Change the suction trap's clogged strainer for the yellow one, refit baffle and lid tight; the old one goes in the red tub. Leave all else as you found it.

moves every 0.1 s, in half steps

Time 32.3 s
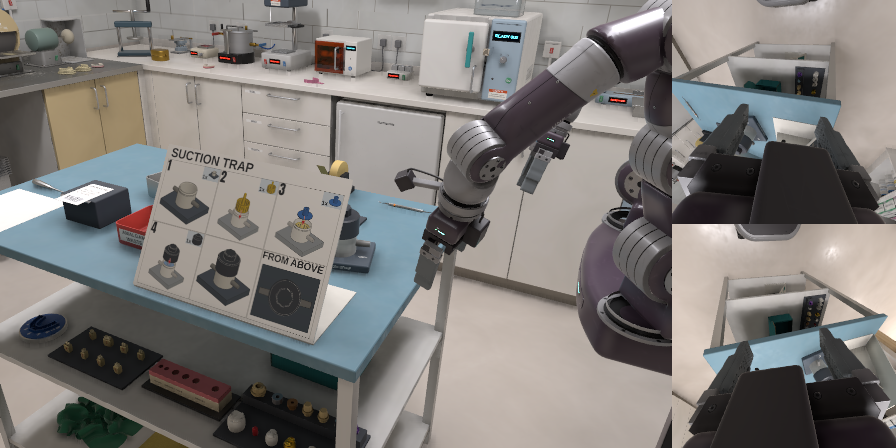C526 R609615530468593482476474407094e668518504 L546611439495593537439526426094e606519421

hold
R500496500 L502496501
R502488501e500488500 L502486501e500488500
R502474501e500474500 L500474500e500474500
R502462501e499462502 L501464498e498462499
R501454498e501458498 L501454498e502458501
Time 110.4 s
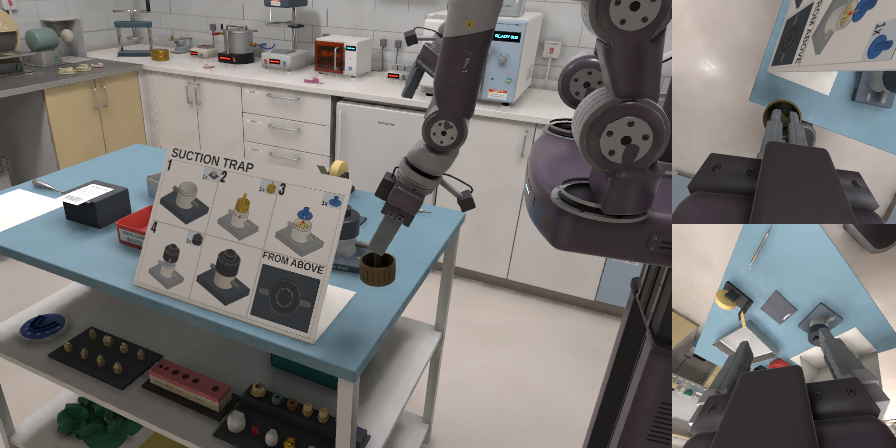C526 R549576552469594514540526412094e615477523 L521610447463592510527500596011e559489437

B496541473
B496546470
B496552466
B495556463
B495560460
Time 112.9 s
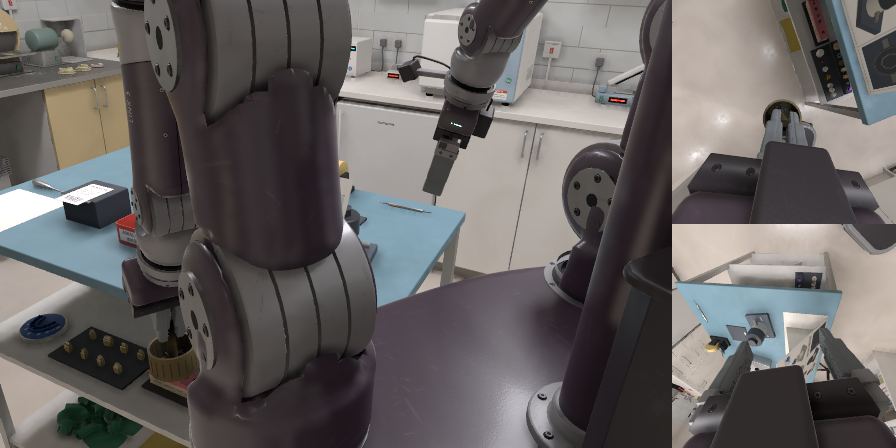C526 R543576447487594531471527408094e572477381 L451610389480592533585500553011e473489356

B497527482
B498521487
B499514491
B499507495
hold
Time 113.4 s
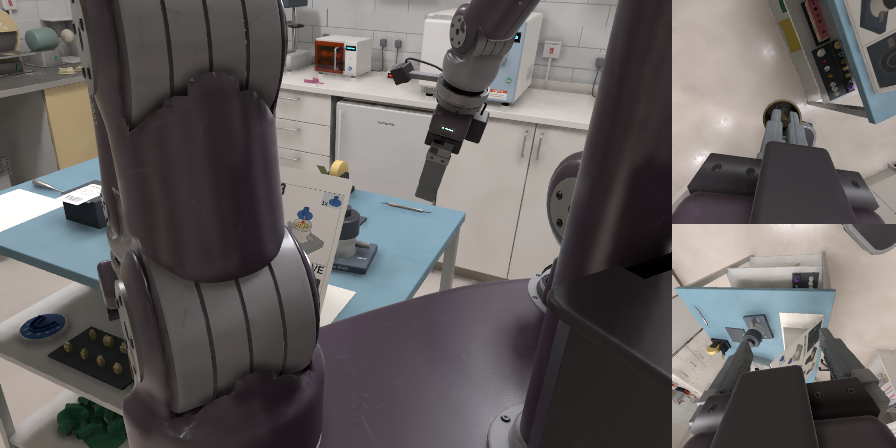C526 R540576442489594532468527409094e566477374 L447610387481592533587500550011e466489354

hold
hold
hold
hold
hold
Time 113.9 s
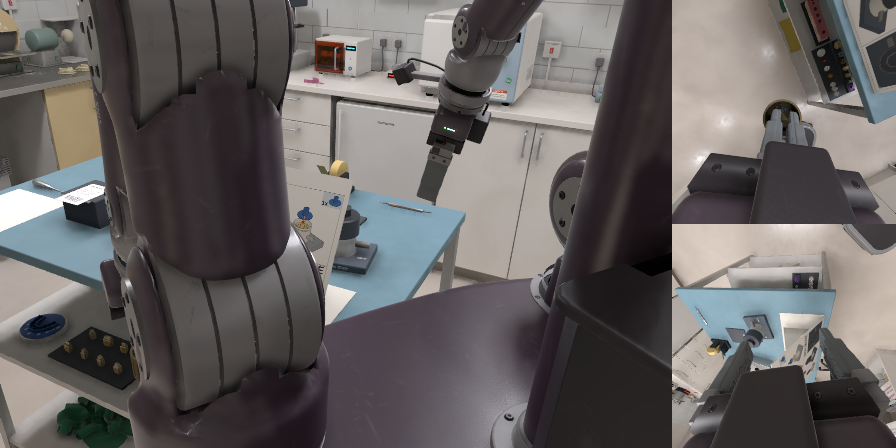C526 R541576442488594532468527409094e566477374 L447610388481592533587500550011e466489354

B502503498
B504509494
B507515490
B510521487
B513526483
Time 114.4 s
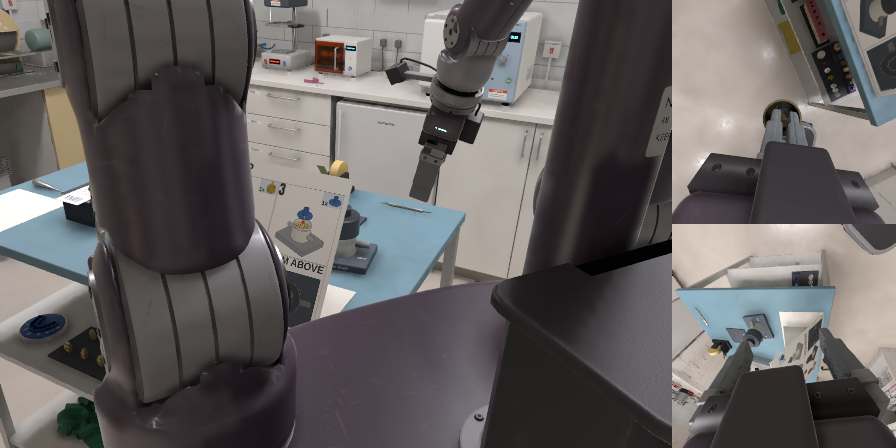C526 R537576442489594532465527410094e561477373 L442610390482592534588500547011e461489355

B516532479
B519537476
B521542473
B524546470
B526550467
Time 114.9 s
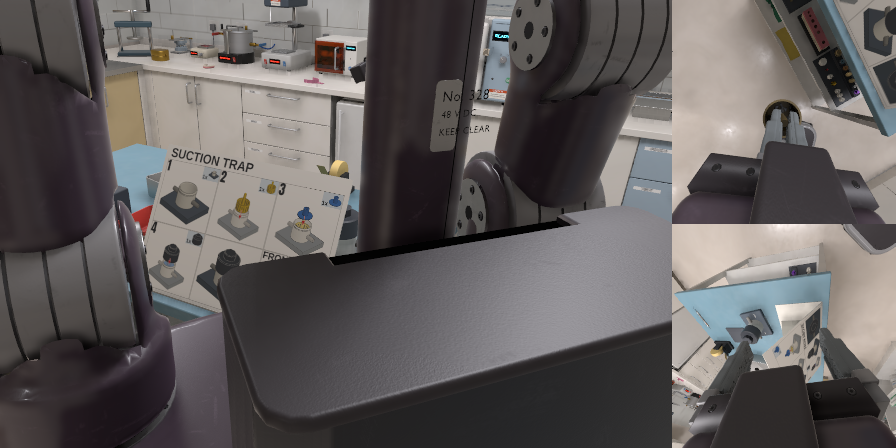C526 R524576441492594533456527414094e543477371 L425610399485592536592500538011e441489362

B528554464
B530558462
B532561460
B533563459
B534565457
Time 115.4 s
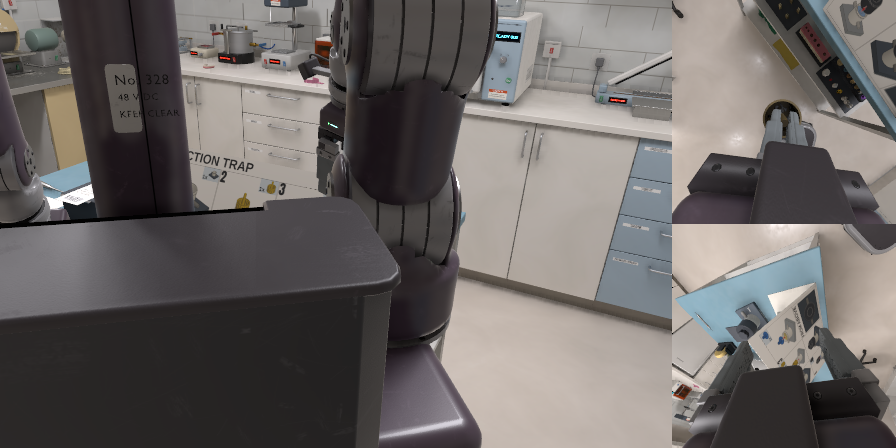C526 R505576442497594534445527421094e514477370 L400610415490592537597500525011e413489375

B535567456
B536568456
B536568456
B536567455
B536567455
